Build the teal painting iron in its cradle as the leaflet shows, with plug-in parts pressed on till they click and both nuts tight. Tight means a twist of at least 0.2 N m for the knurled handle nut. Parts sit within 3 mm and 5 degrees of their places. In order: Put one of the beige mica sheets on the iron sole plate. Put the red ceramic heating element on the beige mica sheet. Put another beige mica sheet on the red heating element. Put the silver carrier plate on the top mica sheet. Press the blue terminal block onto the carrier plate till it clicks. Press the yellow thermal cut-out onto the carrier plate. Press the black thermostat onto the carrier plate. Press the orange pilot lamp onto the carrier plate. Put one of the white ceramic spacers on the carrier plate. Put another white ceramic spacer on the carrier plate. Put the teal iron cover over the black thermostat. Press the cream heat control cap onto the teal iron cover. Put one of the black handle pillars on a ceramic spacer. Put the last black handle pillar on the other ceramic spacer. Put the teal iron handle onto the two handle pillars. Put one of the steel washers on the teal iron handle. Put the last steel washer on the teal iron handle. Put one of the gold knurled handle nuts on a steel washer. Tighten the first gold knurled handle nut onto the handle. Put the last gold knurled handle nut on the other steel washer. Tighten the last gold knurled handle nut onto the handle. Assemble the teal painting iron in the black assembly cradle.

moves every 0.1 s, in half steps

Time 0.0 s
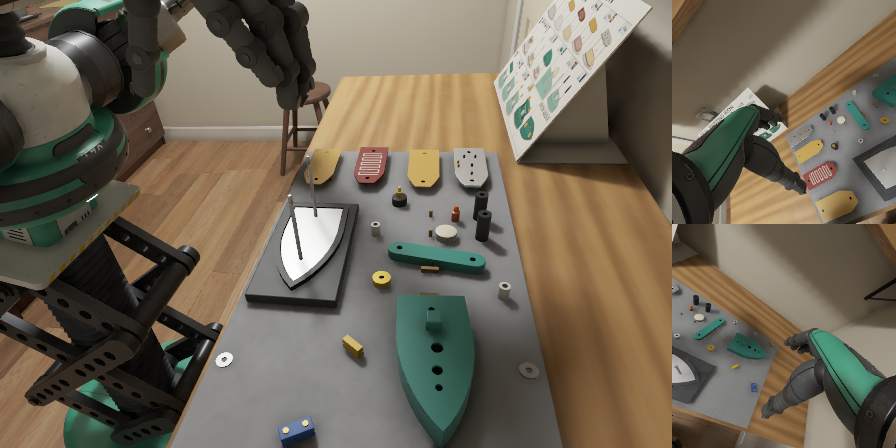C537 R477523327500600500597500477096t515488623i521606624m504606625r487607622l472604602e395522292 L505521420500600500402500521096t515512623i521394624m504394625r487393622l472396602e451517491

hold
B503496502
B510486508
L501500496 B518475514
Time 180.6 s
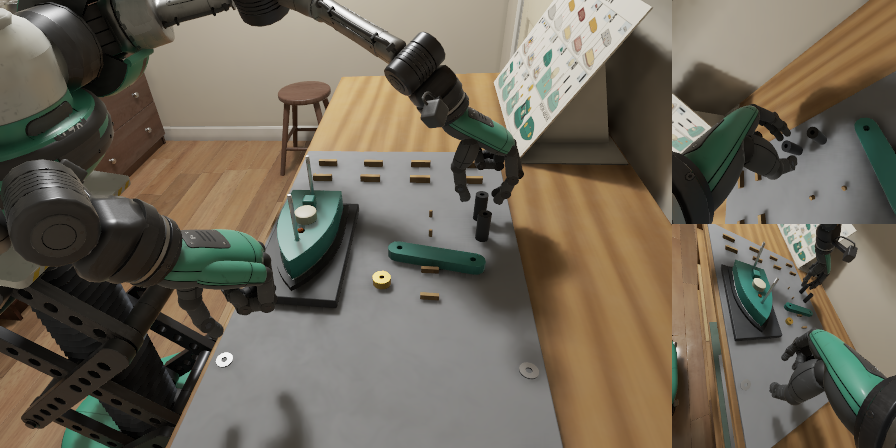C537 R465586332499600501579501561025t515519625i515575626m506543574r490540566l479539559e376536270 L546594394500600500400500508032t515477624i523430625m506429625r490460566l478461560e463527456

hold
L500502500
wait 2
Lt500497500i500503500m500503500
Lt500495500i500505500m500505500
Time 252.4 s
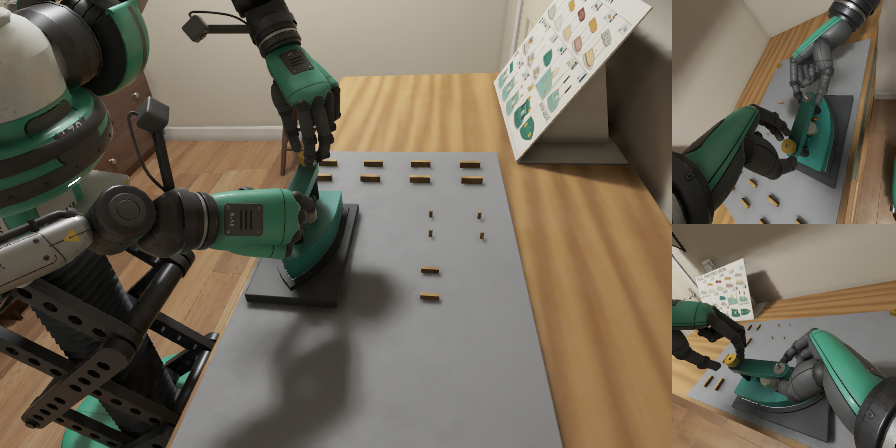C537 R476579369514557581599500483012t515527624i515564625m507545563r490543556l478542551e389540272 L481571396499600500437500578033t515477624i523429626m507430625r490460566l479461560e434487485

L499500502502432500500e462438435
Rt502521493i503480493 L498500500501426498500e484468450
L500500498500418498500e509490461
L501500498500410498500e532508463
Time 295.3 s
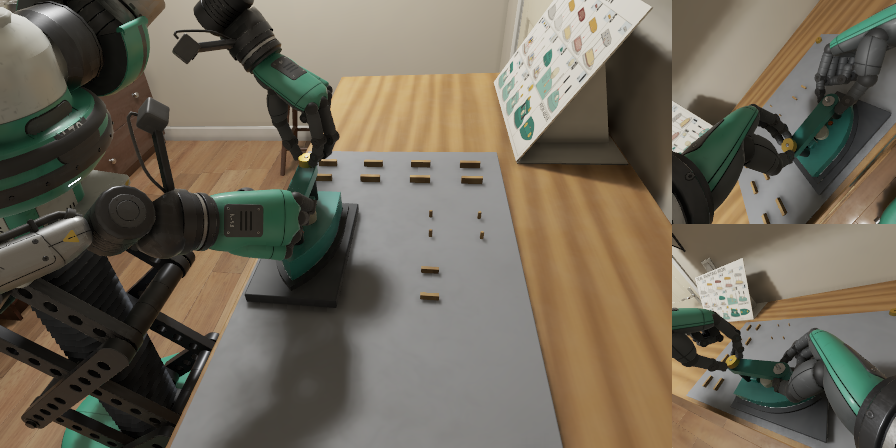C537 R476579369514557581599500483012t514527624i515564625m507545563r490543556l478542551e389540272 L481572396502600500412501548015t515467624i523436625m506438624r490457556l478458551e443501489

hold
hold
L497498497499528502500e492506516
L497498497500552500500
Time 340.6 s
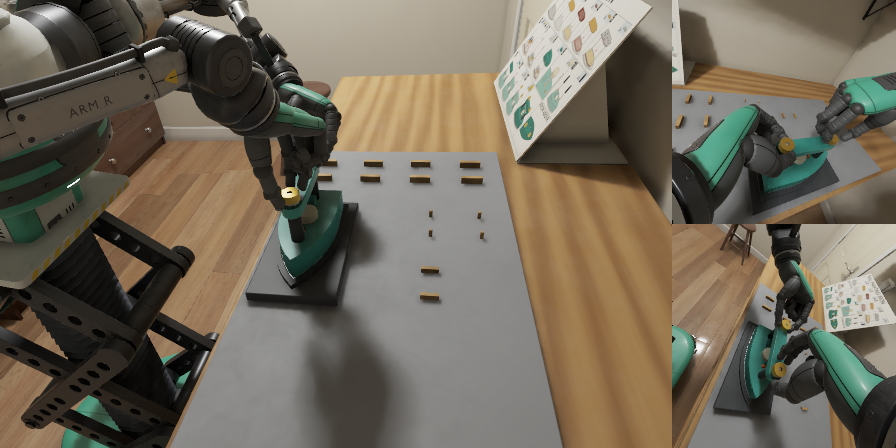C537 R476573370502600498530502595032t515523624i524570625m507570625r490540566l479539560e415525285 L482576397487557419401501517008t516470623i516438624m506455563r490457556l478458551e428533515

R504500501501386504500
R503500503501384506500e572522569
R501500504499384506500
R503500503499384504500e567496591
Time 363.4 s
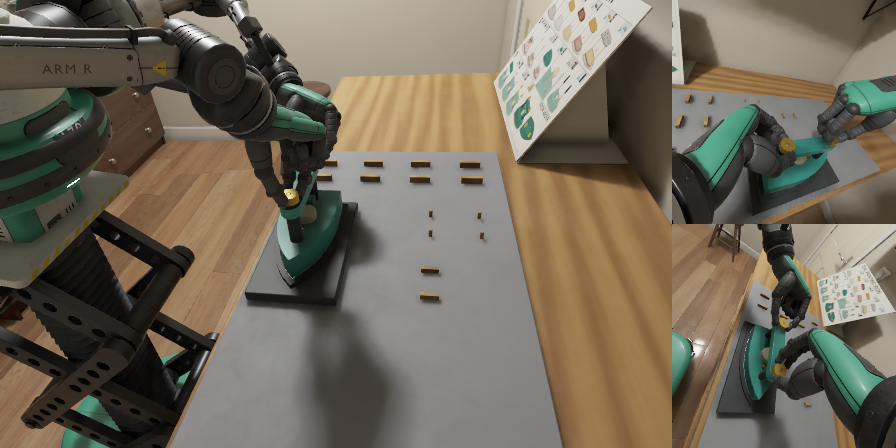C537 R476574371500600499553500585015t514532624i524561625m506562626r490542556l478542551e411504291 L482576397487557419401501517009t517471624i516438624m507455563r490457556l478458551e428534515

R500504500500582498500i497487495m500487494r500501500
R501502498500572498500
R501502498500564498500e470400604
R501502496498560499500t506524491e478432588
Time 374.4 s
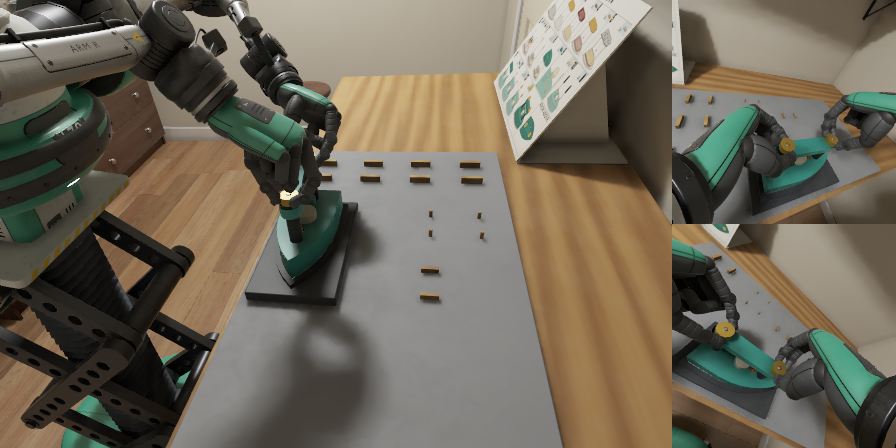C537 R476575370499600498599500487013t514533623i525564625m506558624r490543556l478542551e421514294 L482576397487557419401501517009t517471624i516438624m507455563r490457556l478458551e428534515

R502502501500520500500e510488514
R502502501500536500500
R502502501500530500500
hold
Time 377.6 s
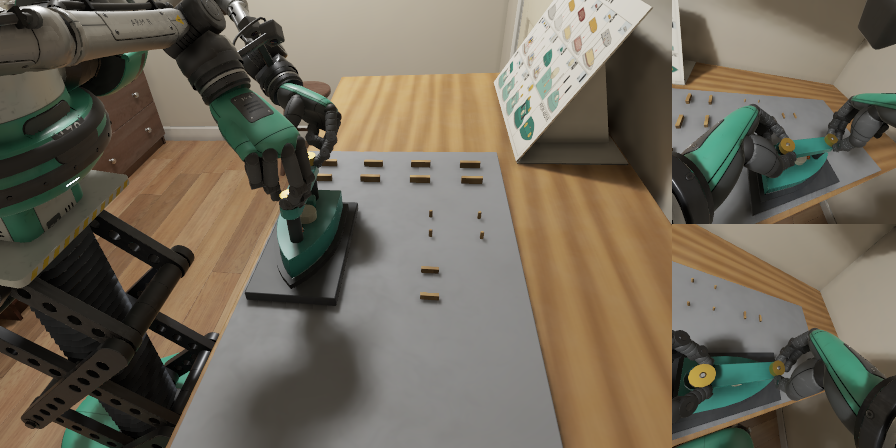C537 R475575370499600498572499431014t513531624i523565625m506556623r490543556l478542551e431511309 L482576397487557419401501517009t517471624i516438624m507455563r490457556l478458551e428533515

Rt502499500i500502500m500503500
Rt502498500i500503500m500503500
Rt502492500i500507500m500511501r500500503l500498503 Lt500482494i502516494
R504500501t502491500i500505500m500514502r500499504l500499503
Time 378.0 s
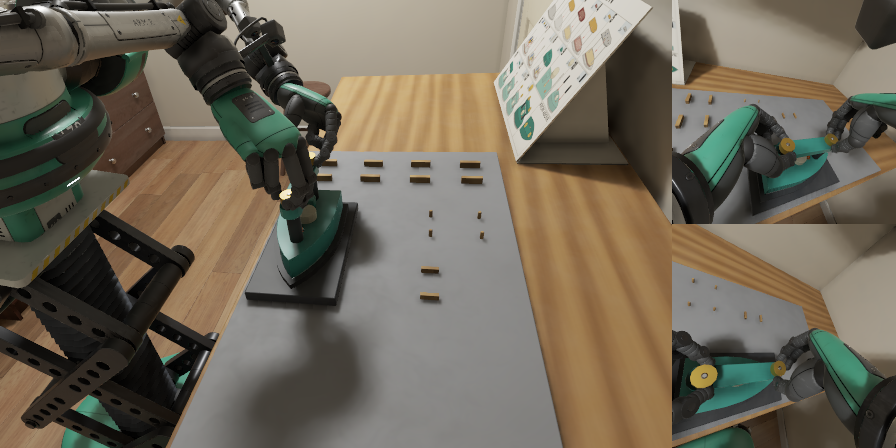C537 R476575370499600499572499431022t515528624i523569625m506561623r490543557l478542551e431511309 L482576397487557419401501517009t517471624i516438624m507455563r490457556l478458551e428533515

Rt501493501i501502500m500512502r500498507l501498506
Rt500498501m500504501l501500504 Lt500480494i502516494
Rr500501503l500500503
R500500502r500500502l500500502 Lt500479493i502517493
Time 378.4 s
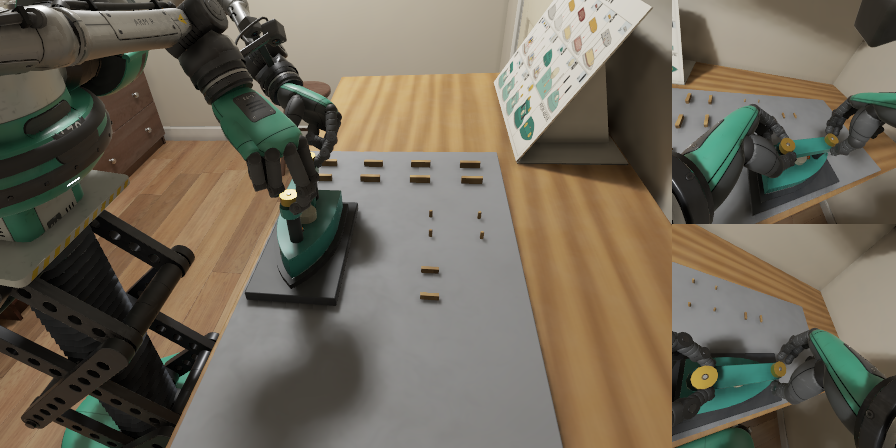C537 R476575370499600499572500431035t515522625i524572625m506572625r490541563l478540557e431511309 L482576397487557419401501517009t517471624i517439624m507455563r490457556l478458551e428533515

R503498503500476500500r500500502
R502498501500436502500r500499503e469504450
R501500498500404502500r500499501l501500501 Lt500478493i502519493
R499502496500392502500r500499501e437522410 Lt500477492i502520492
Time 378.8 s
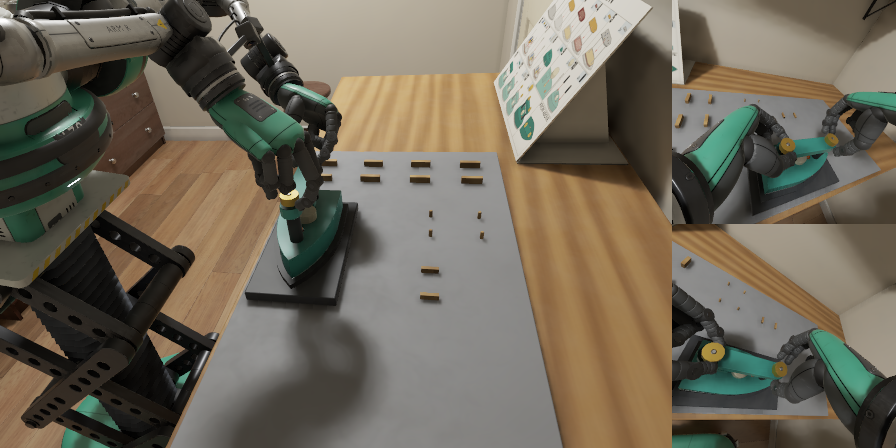C537 R476575371499600498593501463034t515522625i524571625m506571625r490541566l478540558e426513301 L482576397487557419401501517009t517471624i517439624m507455563r490457556l478458551e428534515

R501500498502414501500l500499501
R502498500502456500500l500499501
Li503519493
R502502501500498500500 Lt501478493i503518493
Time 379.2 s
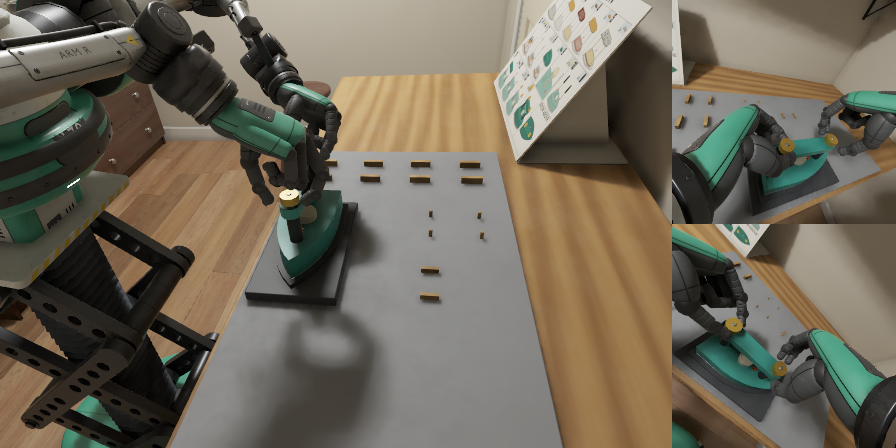C537 R476574371499600498600501501034t515522625i524571625m506571625r490540566l478539560e419515292 L482576397487557419402501517009t516471624i516439624m507455563r490457556l478458551e428534515

R502502500
Lt501479493
Lt500480493i503517494
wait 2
R504498499504500499500t500506500i500494500m500495501
R504496499506500499500t500512500i500489500m500490501
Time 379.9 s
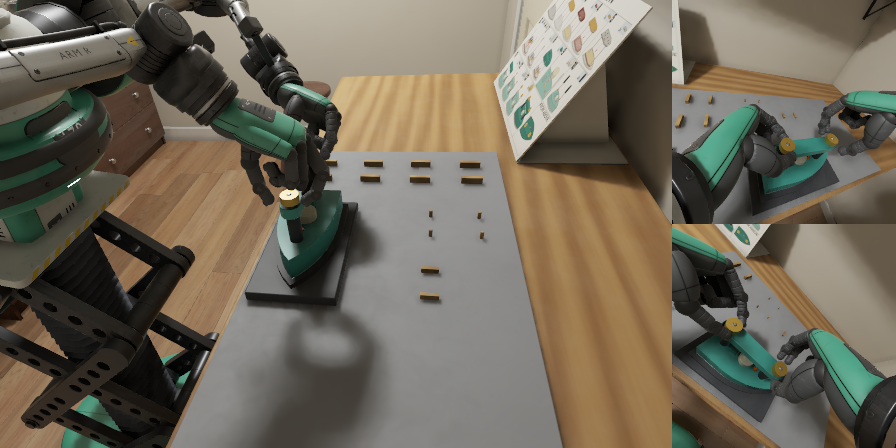C537 R476574371500600499600500502032t515523625i524570625m506571625r490540566l478539560e419516291 L482576397487557419401501517009t517471624i517438624m507455563r490457556l478458551e428534515

R504498499t500512500i500488500m500488500
Rt500505499i499497500m500497499
Rt501514495i498494497m500496497r500501498l501500498
Rt502521492i498491496m500495496r500500497
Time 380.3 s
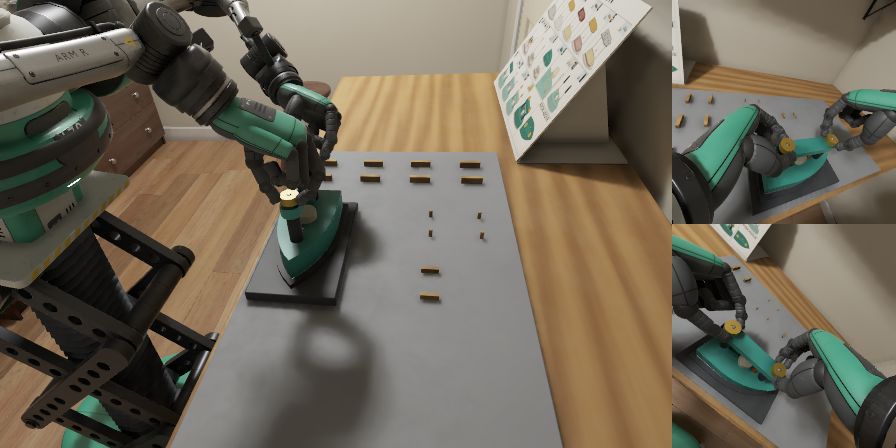C537 R476574371500600501600500502018t515530625i524564626m506563625r490540566l479539559e418516291 L482576397487557419401501517009t517471624i517438624m507455563r490457556l478458551e428534515

Rl501500497
Rt502522491i498488496m500493496r500500497
Rt503525489i498486495m499490496r500500497l501500497
Rt503528487i497485494m499489495r500500497
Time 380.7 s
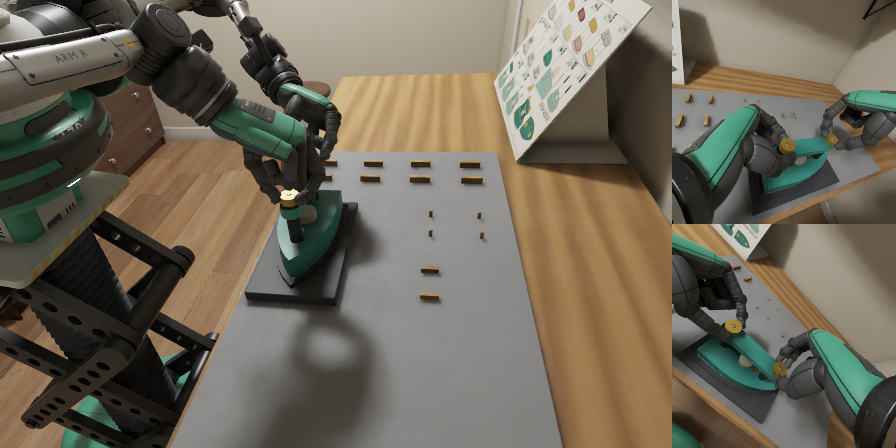C537 R476574371500600501600500502015t515532624i524564625m506562624r490540562l479539556e418516291 L482576397487557419401501517009t517471624i517438624m507455563r490457556l478458551e428534515

Rt503530487i497484494m499488495r500500497l500500498
R504498499500502502500m500489495r500500497l500500498
R504498499500518502500l500501498
R504498499500532500500
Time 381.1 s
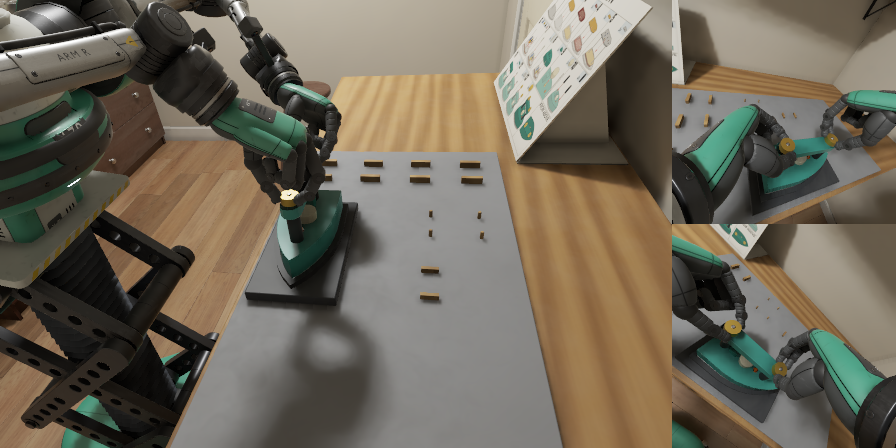C537 R476574371499600501600501497015t514533624i523564625m505562624r490540559l479539553e419516292 L482576397487557419401501517009t517471624i517438624m507455563r490457556l478458551e428534515

R502498500500532500500t505530486r500501498l500501499
R501498498500526500500e513488519
R501498498500536500500
R501498498498548500500r499501499l500501499
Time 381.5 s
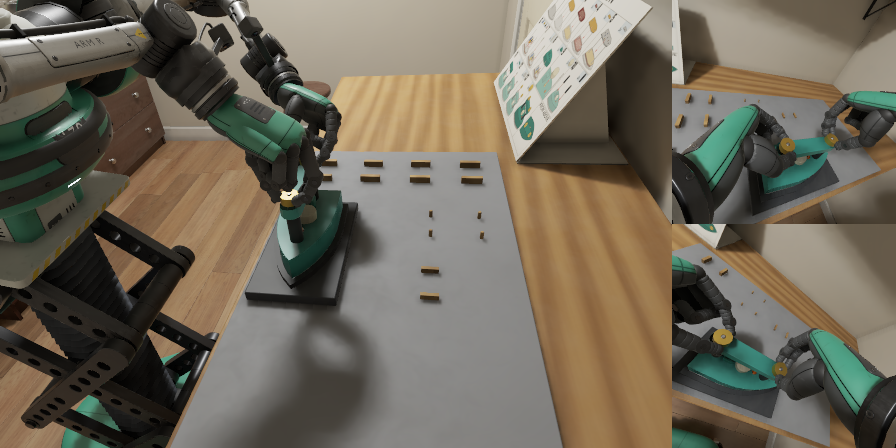C537 R476574371500600502597501474014t512533623i524564625m506562624r490541557l479540552e423514296 L482576397487557419401501517009t517471624i517438624m507455563r490457556l478458551e428534515

R502498500498536500500
hold
Rt511528487r500502499l500501499
R501498498
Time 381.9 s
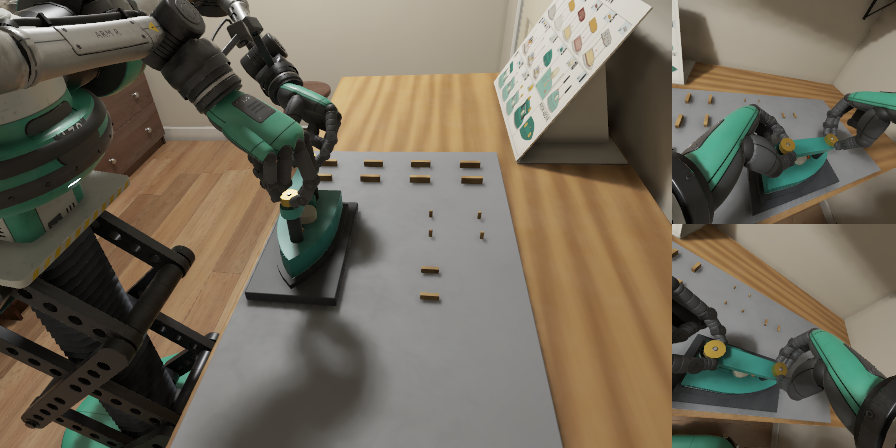C537 R476574371500600501591500459013t510534623i524563625m506562624r490542556l478541551e426513300 L482576397487557419401501517009t517471624i517438624m507455563r490457556l478458551e428534515

R501498498500502502500
R501498498500506502500t512529487i497484494
R501498498500510500500
R502498500500508500500
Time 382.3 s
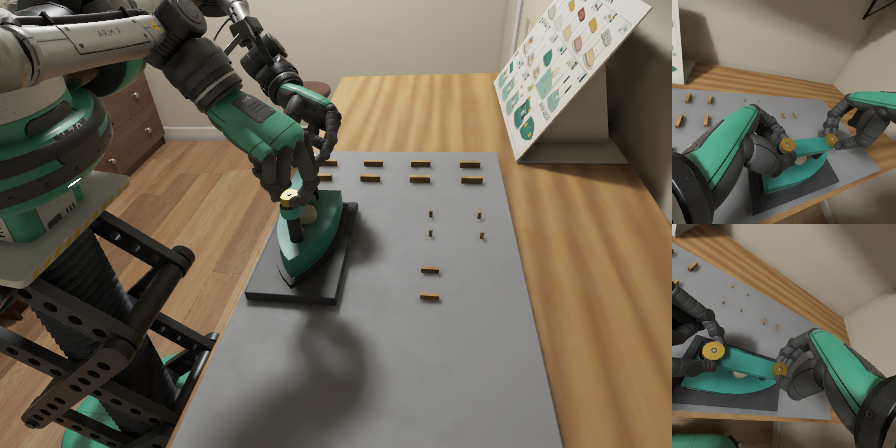C537 R476574371500600501590501456013t510534623i523563625m506562624r490543556l478542551e426513301 L482576397487557419401501517009t517471624i517438624m507455563r490457556l478458551e428534515

hold
Rt513529487
hold
R501498498500502500500
R502498500500508500500t514528487
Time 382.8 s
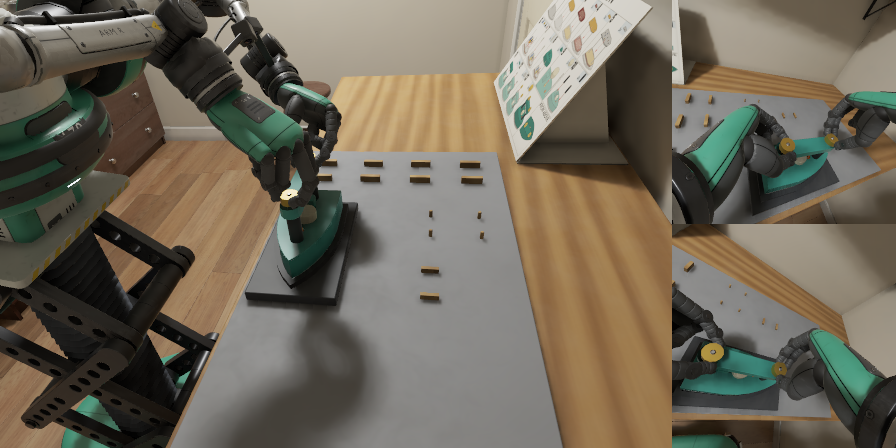C537 R476574371500600501589501455013t511534623i523563625m506562624r490543556l478542551e426513301 L482576397487557419401501517009t517471624i517438624m507455563r490457556l478458551e428534515

R502498500498512500500e506488515
Rt514529487m500490496
R502498500500504502500
hold
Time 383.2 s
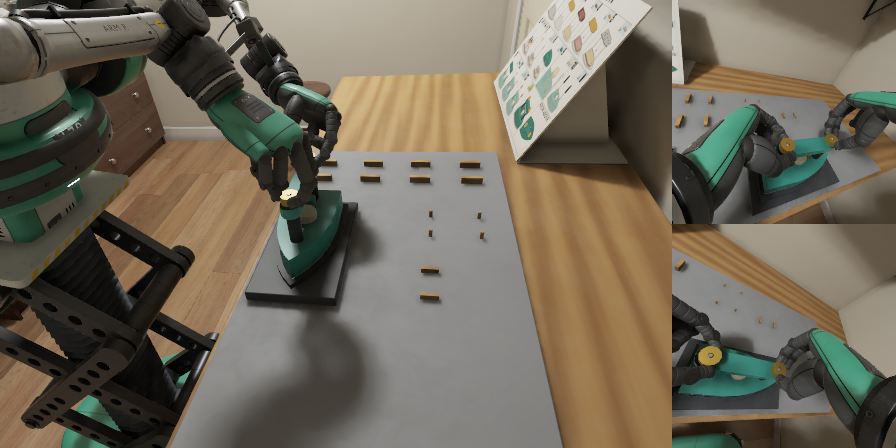C537 R476574371499600501587501451013t511534623i523563625m506561624r490543556l478542551e427511302 L482576397487557419401501517009t517471624i517438624m507455563r490457556l478458551e428534515

R502498500500502500500
Rt515529487m499491496
hold
hold
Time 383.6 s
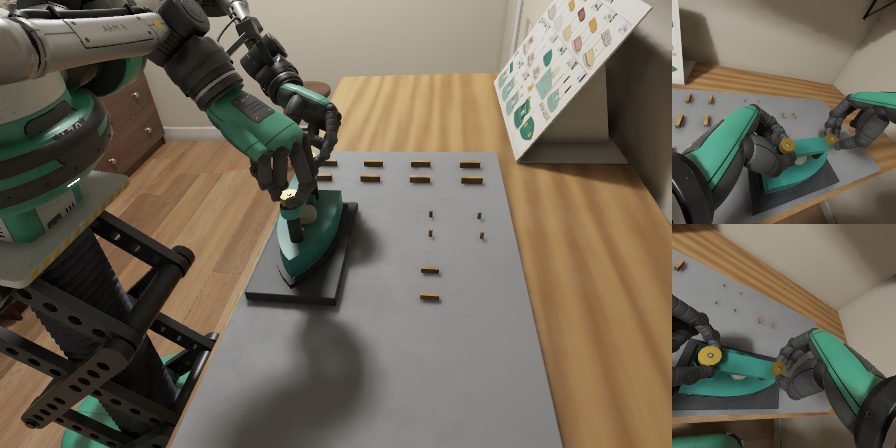C537 R476574370500600501587501451013t512534623i523564625m505560623r490543556l478542551e427512302 L482576397487557419401501517009t517471624i517438624m507455563r490457556l478458551e428534515

R502498501500508502500t515528487m500494497
R504498501500512502500
R504498501500510500500i497482493m501496498
hold
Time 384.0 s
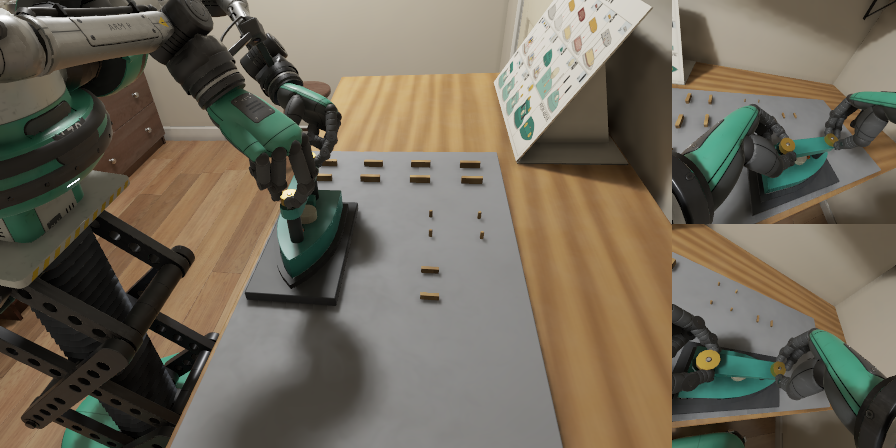C537 R476574370500600501584501446012t512534623i524564625m505559623r490543556l478542551e428511304 L482576397487557419401501517009t517471624i517438624m507455563r490457556l478458551e428534515

hold
Rt516527487
hold
R502498501500508500500
R502498501500512500500
R503498503500510502500
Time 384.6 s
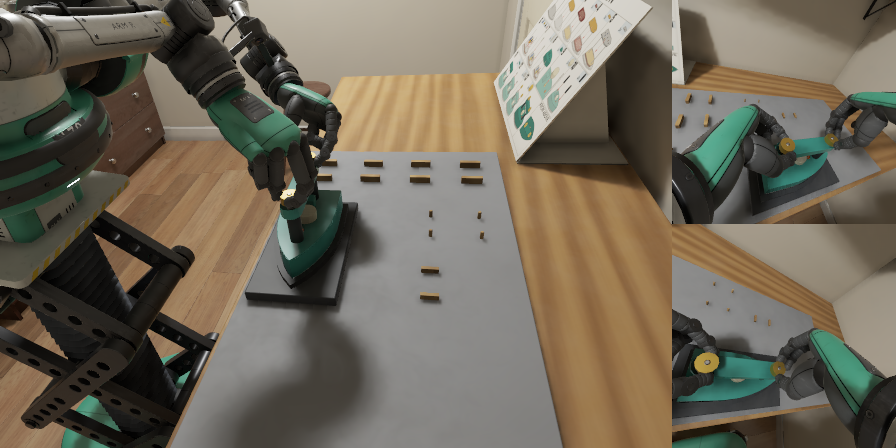C537 R476574370500600501582500442012t512534623i524564625m506559623r490543556l478542551e428511304 L482576397487557419401501517009t517471624i517438624m507455563r490457556l478458551e428534515

Rt517528487
R504498501
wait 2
Rt510515495i498490497m500497499 Lt500489497i501509497
Rt499500500i500499500m500499500 Lt500499500i500501500
Rt500499500i500501500m500501500 Lt500501500i500499500
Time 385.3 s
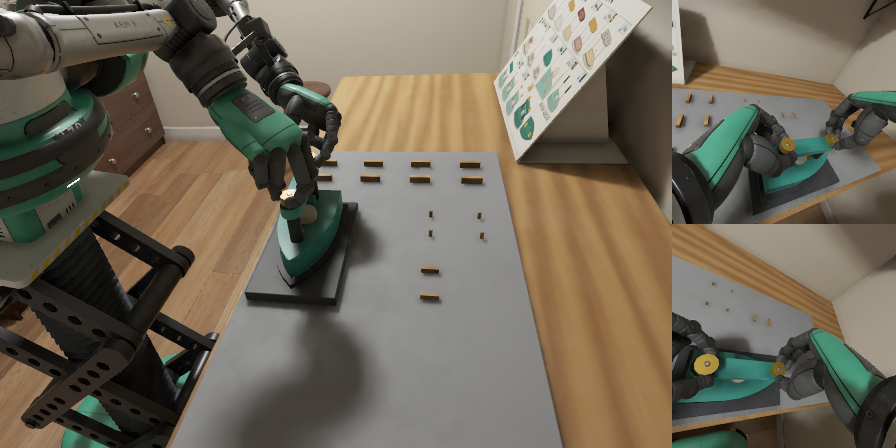C537 R476574370499600501581501442014t510533623i524564625m506560623r490543556l478542551e428511305 L482576397487557419401501517010t518472624i517438624m507455563r490457556l478458551e428534515

R502498501500502500500t501499500i500502500m500502500 Lt499502500i499498500
Rt502499500i500503500m500503500 Lt499502500i500498500
Rt502498500i500503500m500503500 Lt499502500i500497501
Rt503489500i500508500m500511501r500499504l500498503 Lt498510500i499488501m500501504r500502503l500502503
Rt504482500i500513500m500518501 Lt497518500i497478501m500501506r500503504
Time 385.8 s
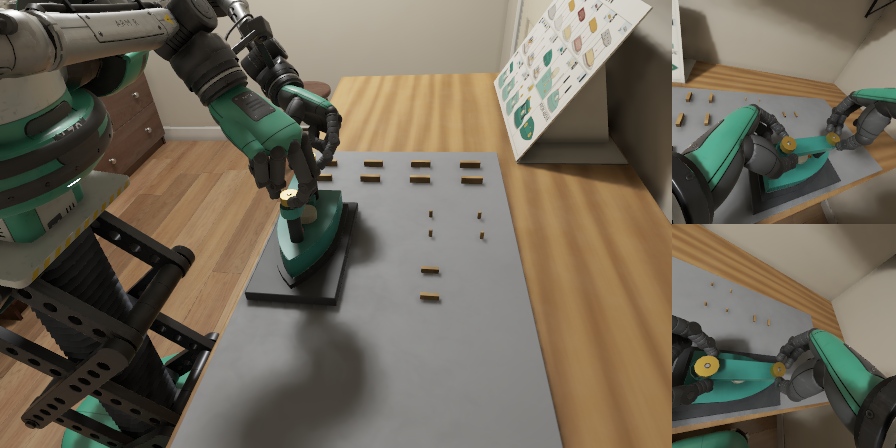C537 R476574371500600501581501441024t512528623i524569625m506565624r490543556l478542551e429511305 L482577397486558419401500517017t517476624i517432625m507455563r490457556l478458551e428534515

Rt504478500i500517500m500520501r500498507l501498506 Lt497518500i497478500m500500506r500502507l501502506
Rt502486501m500513501l501500504 Lt499510500i499489500m500500506
Rt500494501i500505500r500501503l501500502 Lt500502500i500499500m500500506r500501503
Rr500500502l500500502 Lt500499500r500500502l500500502
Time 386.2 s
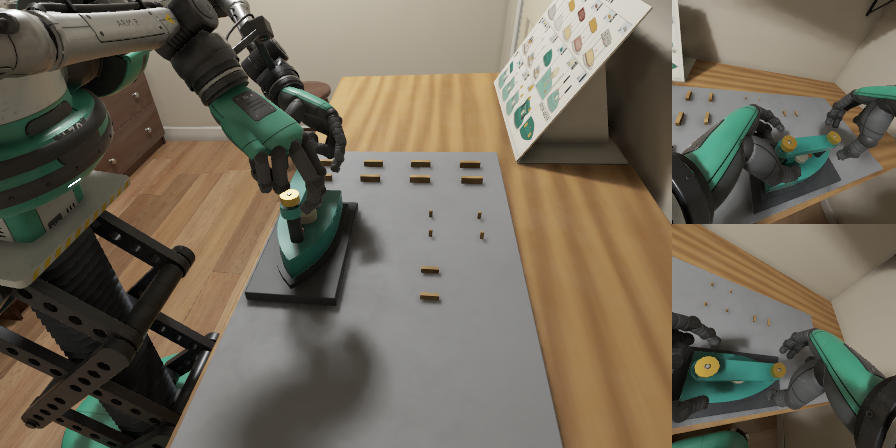C537 R476574371499600501581501441061t515508624i524585625m506584625r490541563l479540557e429511305 L482577397486558420401500517042t515492624i515414625m507456572r490460563l479461557e429534515

R500502500t500501500r500500502 Lr500500502l500500502
Rr500499503 Lr500500502
Rl500500501 Lr500500502
Rl501500501 Ll500500501
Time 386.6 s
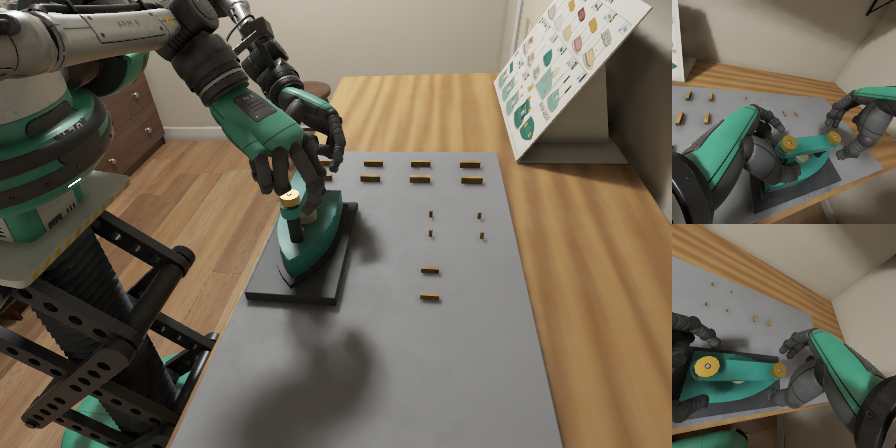C537 R476574371499600501581501441060t515509624i524585625m506584625r490541566l478540558e429511305 L482577397486558420401500517040t515491624i515416625m507456574r490460565l478461559e429534515

R500490500 L502494510
R500474500 L506482525
R500458498l500499501 L508472541
R497448495 L508468551
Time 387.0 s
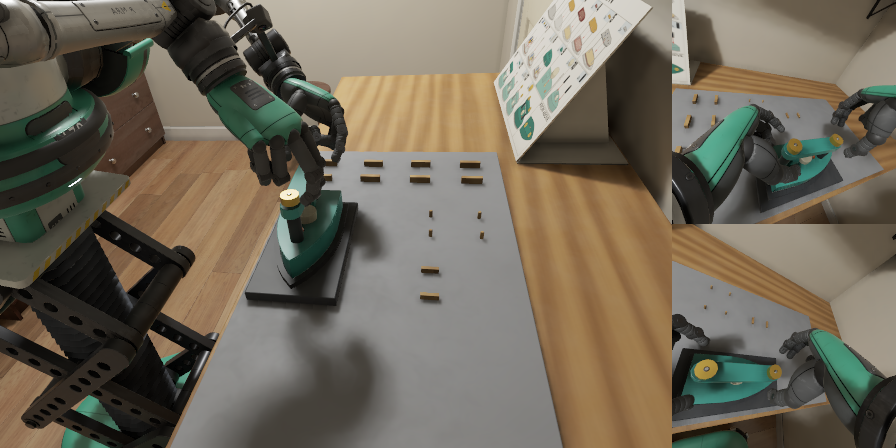C537 R476569370499600501581501441060t515509624i524585625m506584625r490541566l479539559e428510305 L483574402486558420401500517040t515491624i515416625m507456574r490460566l478461559e424533517

R496444484 L511468561
R495444470e472480478 L513470571500500500500
R493450463e466482469 L512472575
R492458461 L511476569
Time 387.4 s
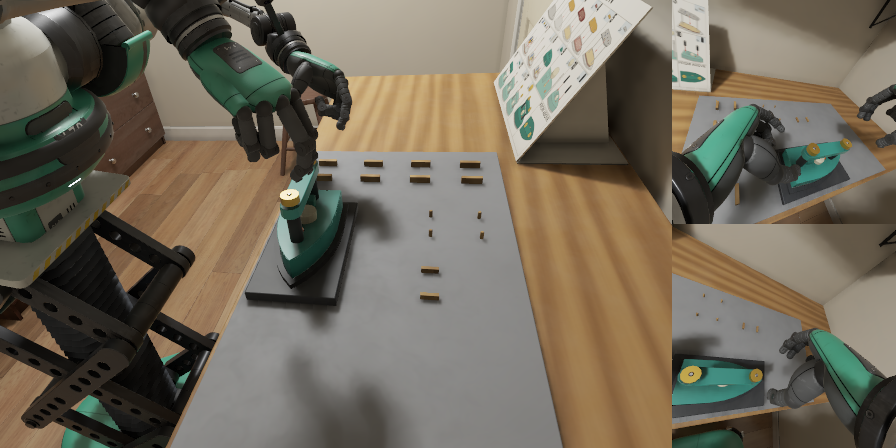C537 R476558365500600501581501441060t515509624i524585625m506584625r490541566l479539560e422506300 L485568416486558419401500517040t515491624i515416625m507456574r490460566l478461559e412537522

R493468465 L509482555
R496478474 L508488539
R498486484 L506492523
hold
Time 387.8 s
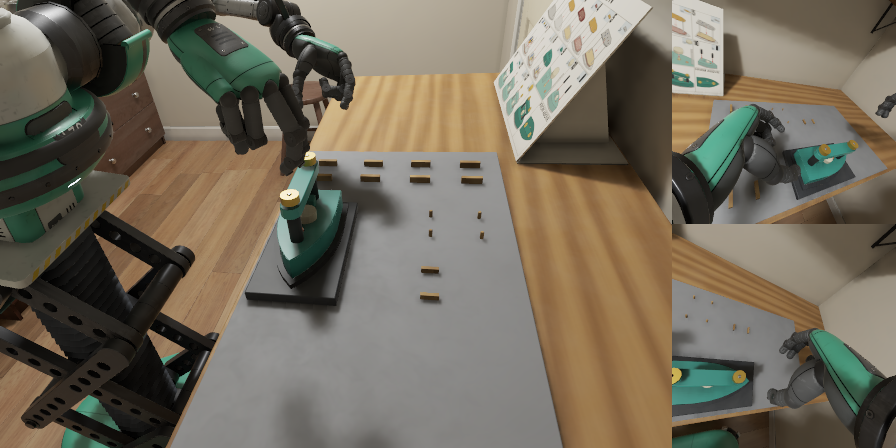C537 R475553359499600501581501441060t515509624i524585625m506584625r490541566l479539560e418506296 L487565425486557419401500517040t515491624i515416625m507456574r490460566l478461559e406540524

L500500502
hold
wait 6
R498498500 L500500500
hold
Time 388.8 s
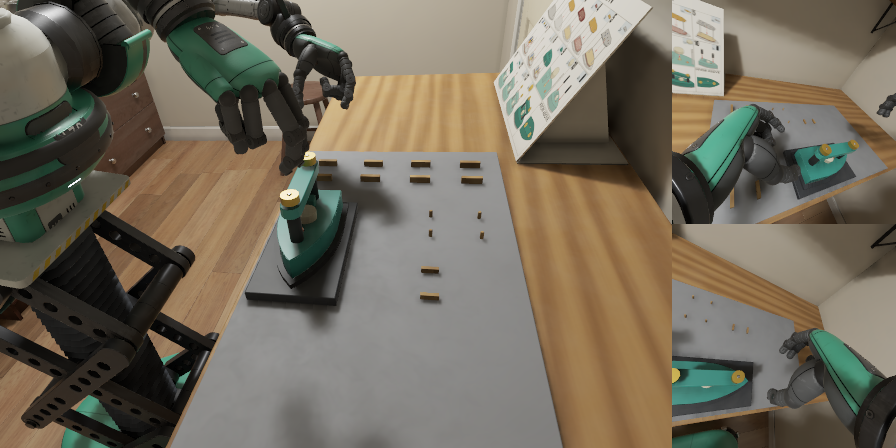C537 R474553359499600501581501441060t515509624i524585625m506584625r490541566l479539560e418506296 L487565425486558419401500517040t515491624i515416625m507456574r490460566l478461559e406540524

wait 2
Lt500501500i500499500m500500501
Lt500505501i502493501m499500512
Lt500513501i505487501m498487534
Lt500517499i507482499m499457547
